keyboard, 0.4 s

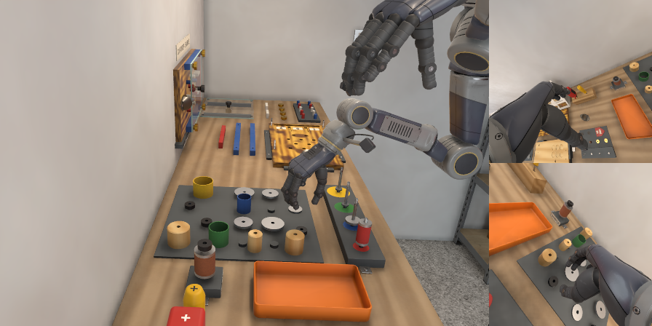R 162 479 856, -1 100 0, -94 -1 -34, 39, tips 15 20 124, 24 74 126, 7 74 126, -10 41 66, -21 39 59. L 193 113 525, 0 100 0, 97 0 24, 96, tips 15 12 123, 21 -106 124, 4 -106 125, -13 -107 122, -28 -104 102. Base. Camera 574, 1 41 91, 100 -4 0

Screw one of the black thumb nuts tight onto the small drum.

R> d1 f37
